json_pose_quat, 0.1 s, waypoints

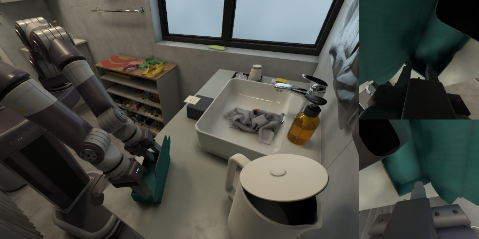R 604 -99 61, 40 4 -92, 91 10 40, 0. L 573 46 53, 38 22 -90, -84 -32 -43, 38. Base. Camera 816 -295 559, -28 71 -64, 95 31 -7
{"right": {"position": [0.604, -0.099, 0.061], "rotation": [0.140, 0.652, 0.730, 0.151], "gripper": 0.000}, "left": {"position": [0.573, 0.046, 0.053], "rotation": [0.202, -0.807, 0.547, -0.097], "gripper": 0.038}, "base": [0.000, 0.000, 0.000]}

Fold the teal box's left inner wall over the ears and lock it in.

{"right": {"position": [0.602, -0.099, 0.051], "rotation": [0.136, 0.653, 0.731, 0.145]}, "left": {"position": [0.573, 0.048, 0.050], "rotation": [0.202, -0.807, 0.547, -0.094]}}
